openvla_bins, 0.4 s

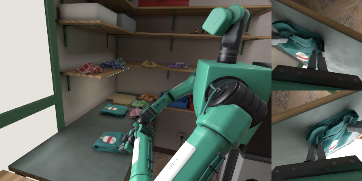R -58 295 966, -70 71 10, -21 -7 -97, 6. L -82 327 851, -57 57 59, -23 58 -78, 6. Base. Camera 1387, 5 -96 -28

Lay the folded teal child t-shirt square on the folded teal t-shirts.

119 92 121 128 128 128 12 118 93 121 128 128 128 13 128 128 128
